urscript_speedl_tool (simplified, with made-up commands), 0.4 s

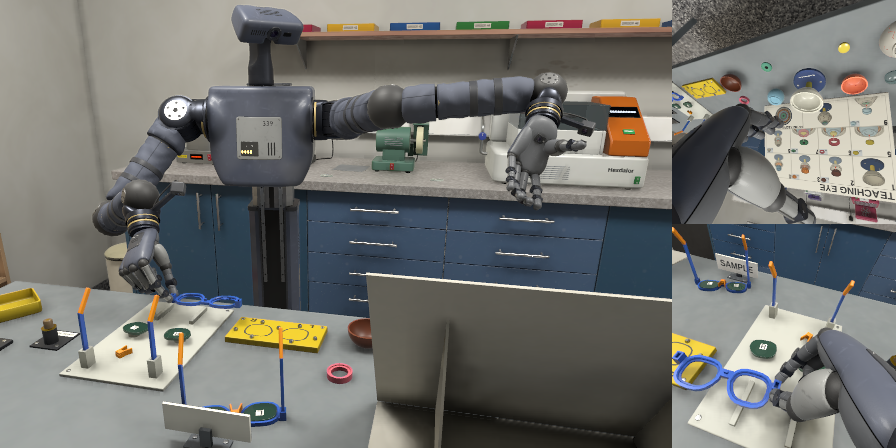R -319 402 839, 49 87 -10, -21 0 -98, 0, tips 15 36 124, 17 58 126, 7 44 65, -10 41 57, -21 41 52. L 368 154 785, -3 15 -99, 47 -87 -15, 96, tips 15 12 123, 21 -106 124, 4 -106 125, -13 -107 122, -28 -104 102. Base. Camera 462, 0 29 96, 100 0 0

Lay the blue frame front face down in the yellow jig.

right: speedl(in_tool([0.186, 0.033, 0.111, 0.00, 0.00, 0.00]), a=5)
right: rq_move(255)
right: set_thumb([0.000, 0.000, 0.000])
right: set_index([0.000, 0.000, 0.000])
right: set_middle([0.000, 0.003, -0.005])
right: set_ring([-0.002, 0.002, -0.002])
right: set_little([-0.001, 0.001, -0.003])
left: speedl(in_tool([0.000, 0.000, 0.000, 0.00, 0.00, 0.00]), a=5)
left: rq_move(0)
left: set_thumb([0.000, 0.000, 0.000])
left: set_index([0.000, 0.000, 0.000])
left: set_middle([0.000, 0.000, 0.000])
left: set_ring([0.000, 0.000, 0.000])
left: set_little([0.000, 0.000, 0.000])
set_base([0.000, 0.000, 0.000])
